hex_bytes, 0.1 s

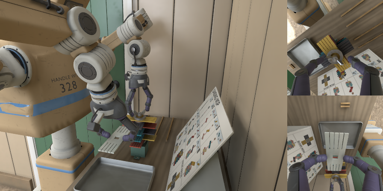R -74 273 473, 11 94 33, -95 0 30, 37, tips 0 -27 130, 0 27 130. L -16 276 696, 0 100 0, 72 0 69, 63, tips 0 42 146, 0 -38 146. Base. Camera 465, 0 29 96, 100 0 0

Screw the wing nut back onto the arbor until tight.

8097FF7FF800800800D2A8008008008008008007FB7F9800800800800858800800800800800800800800800
